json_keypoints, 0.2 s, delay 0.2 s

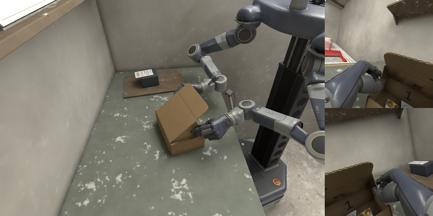R 512 -106 962, 82 33 -46, 52 -76 39, 0, tips 25 44 122, 26 64 128, 5 51 124, -10 43 56, -22 42 51. L 521 116 960, 79 -41 -46, -59 -71 -38, 0, tips 25 -46 122, 25 -65 128, 7 -54 125, -10 -43 56, -22 -42 51. Base. Camera 800 626 1575, -21 -74 -64, -94 34 -9
{"right": {"points": [412.6, -146.4, 1017.2, 506.3, -98.8, 958.4, 516.8, -114.1, 966.1], "thumb": [25.0, 44.5, 122.1], "index": [26.0, 64.1, 128.5], "middle": [5.2, 50.7, 124.1], "ring": [-10.0, 43.2, 55.7], "little": [-21.9, 41.6, 51.0]}, "left": {"points": [426.8, 164.8, 1015.5, 515.2, 108.7, 956.1, 527.1, 122.8, 963.8], "thumb": [25.5, -46.2, 122.3], "index": [24.9, -65.5, 128.3], "middle": [6.8, -53.8, 125.2], "ring": [-10.2, -42.7, 55.9], "little": [-21.8, -41.6, 51.1]}, "base": [0.0, 0.0, 0.000]}

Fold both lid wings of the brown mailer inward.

{"right": {"points": [412.8, -144.6, 998.3, 504.3, -91.6, 940.8, 515.5, -106.1, 948.8], "thumb": [20.6, 76.3, 102.6], "index": [18.3, 30.1, 113.9], "middle": [5.0, 35.0, 114.4], "ring": [-10.2, 43.5, 55.5], "little": [-21.5, 41.5, 51.0]}, "left": {"points": [426.4, 163.0, 997.2, 512.1, 101.2, 939.5, 524.8, 114.5, 947.5], "thumb": [21.1, -78.8, 102.0], "index": [18.6, -33.1, 115.0], "middle": [4.3, -35.5, 114.2], "ring": [-10.7, -42.3, 56.3], "little": [-21.0, -40.8, 52.0]}, "base": [0.1, 0.0, 0.000]}
